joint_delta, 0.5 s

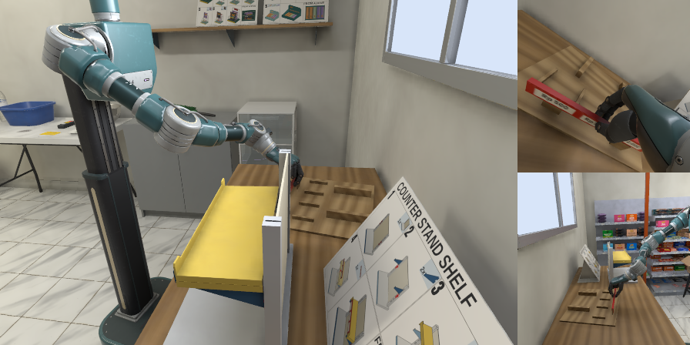R joints 55 -2 -94 69 8 -71 91, 566 181 72, 18 0 -98, 98 1 18, 4, tips 15 37 124, 25 56 126, 7 57 125, -10 43 56, -22 42 51. Torso joints 825. Base. Camera 820 -787 541, -34 85 -40, 93 35 -3

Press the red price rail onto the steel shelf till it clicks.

R496505520516494487483496t505527487i495485494m499488495r500500500l500500500 B500500500
